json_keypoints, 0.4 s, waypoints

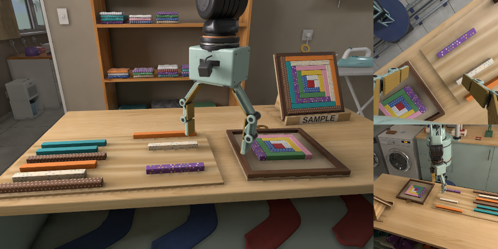R 677 216 73, 1 -1 -100, 68 74 0, 160. Base. Camera 105 340 371, 91 -7 -40, -8 -100 0
{"arm": {"points": [676.3, 217.0, 192.9, 616.5, 149.8, 73.1, 738.0, 282.0, 72.8]}, "base": [0.0, 0.0, 0.000]}

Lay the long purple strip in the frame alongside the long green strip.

{"arm": {"points": [645.5, 291.2, 184.7, 624.4, 204.3, 64.4, 666.5, 378.9, 65.0]}, "base": [0.0, 0.2, 0.000]}
